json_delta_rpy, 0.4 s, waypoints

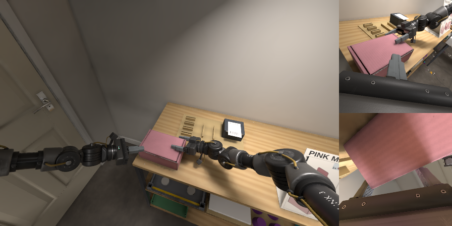R 611 43 86, 27 93 -26, -89 34 29, 89. L 488 207 165, 49 -80 -35, -85 -52 -1, 0. Base. Camera 130 14 752, 73 11 -68, 16 -99 0

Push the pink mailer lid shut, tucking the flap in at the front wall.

{"right": {"position": {"x": -1.3, "y": -0.9, "z": -6.6}, "rotation": {"roll": -1.2, "pitch": -4.5, "yaw": 0.0}}, "left": {"position": {"x": 93.5, "y": -3.7, "z": -5.2}, "rotation": {"roll": 18.9, "pitch": 11.3, "yaw": -9.5}}, "base": {"forward": -0.1, "left": 0.0, "turn_left": 0.0}}
